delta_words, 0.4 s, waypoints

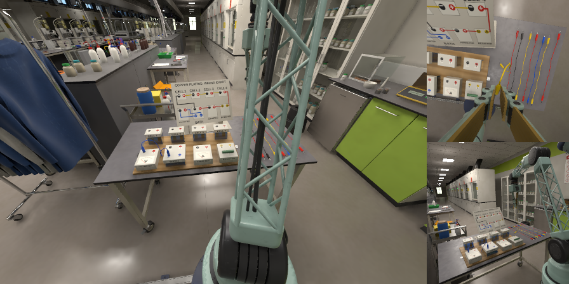R 211 248 825, 2 99 -11, 99 0 14, 13. Base. Camera 645, 0 63 78, 100 0 0

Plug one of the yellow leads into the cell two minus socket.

R left 7 up 6 away 32 tipaway 6 tipleft 1 close 13 B500500500
